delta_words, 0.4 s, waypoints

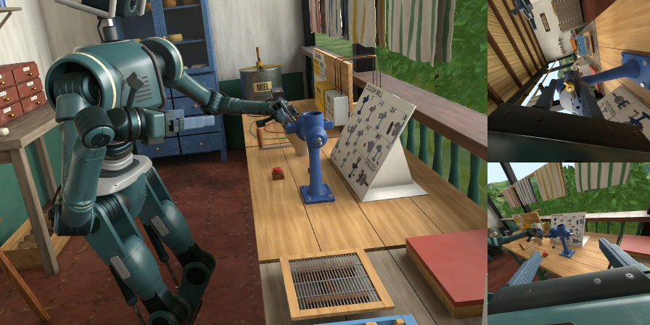R -131 203 909, 78 14 61, 62 -1 -79, 110. L 101 357 1360, 4 1 -100, 50 86 3, 45. Base. Camera 560, -4 33 94, 99 11 0

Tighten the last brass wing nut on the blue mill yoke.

R right 0 L close 39
